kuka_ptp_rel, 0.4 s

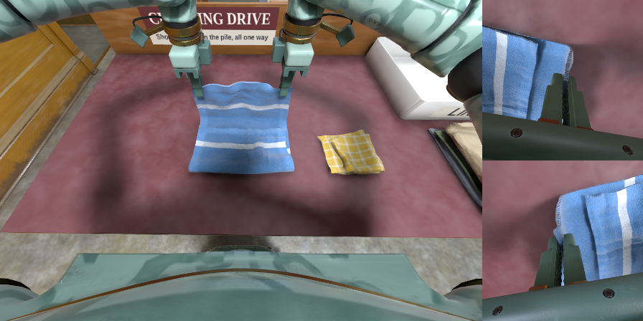R joints 105 26 -79 90 134 -126 20, 560 -110 121, 0 0 -100, -100 2 0, 5. L joints 118 26 -98 89 135 -107 5, 563 111 115, 0 1 -100, 100 -3 0, 4. Torso joints 193. Base. Head 0 62. Camera 198 0 405, 47 0 -88, 0 -100 0

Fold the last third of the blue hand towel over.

R: PTP_REL {A1 0.08, A2 0.37, A3 0.01, A4 1.06, A5 -0.25, A6 0.23, A7 0.51}
R: GRIP(3.6)
L: PTP_REL {A1 0.31, A2 0.27, A3 -0.02, A4 0.78, A5 0.07, A6 0.05, A7 0.46}
L: GRIP(4.7)
SET_base({forward -33.6, left 0.1, turn_left 0.01})
